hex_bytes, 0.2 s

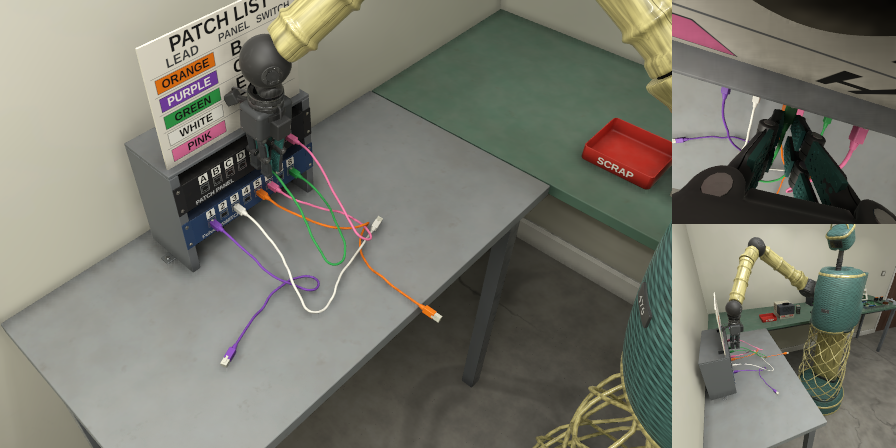R -145 826 973, -9 99 8, 70 1 72, 13. Base. Camera 1029, -1 72 70, 100 2 0

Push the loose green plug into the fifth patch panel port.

8077FA7FA800800800FFF800800800
